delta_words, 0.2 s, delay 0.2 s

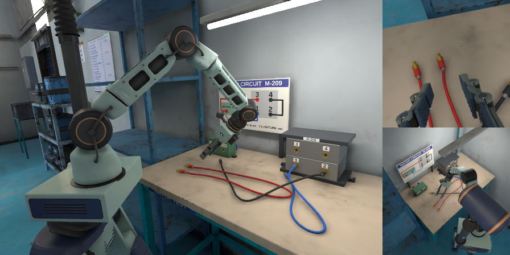R 53 334 940, -55 72 42, 60 0 80, 46. Camera 426, -1 22 98, 100 6 0

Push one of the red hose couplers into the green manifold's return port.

R left 23 down 10 away 13 ccw 1
